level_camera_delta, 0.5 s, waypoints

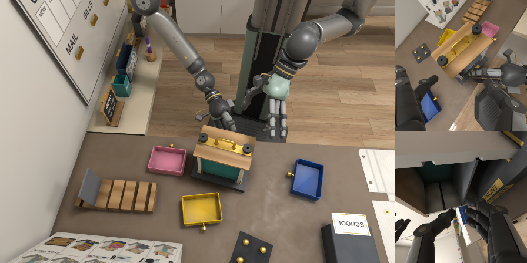R 103 788 443, 43 29 -86, -9 96 28, 18, tips 0 -19 145, 23 17 146, 0 17 147, -23 17 147. L 151 640 427, -43 81 -39, -44 19 88, 89, tips 0 54 145, 23 -102 130, 0 -53 147, -23 -102 129. Base. Camera 1661, -3 86 51, 100 3 0

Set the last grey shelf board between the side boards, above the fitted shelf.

R470480530499500516510t500495500i500505500m500505500r500505500 L500500500500500500501t500500500i500498498m500500500r500499499 B501499500
